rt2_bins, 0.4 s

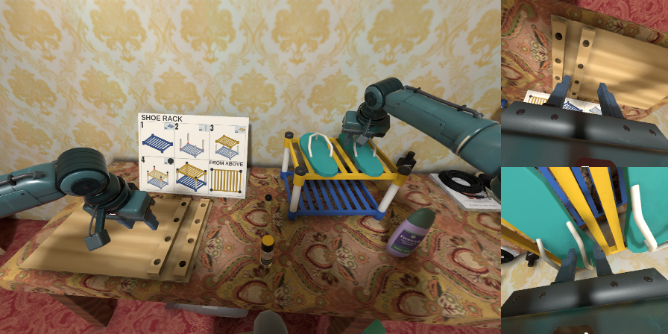R 714 -282 230, 46 -9 -88, 19 98 0, 30. L 400 290 162, 26 0 -97, -1 100 0, 50. Base. Camera 116 7 564, 80 6 -60, 8 -100 0

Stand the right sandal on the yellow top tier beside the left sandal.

0 125 128 137 128 128 128 186 128 128 128 128 128 128 140 128 128 128
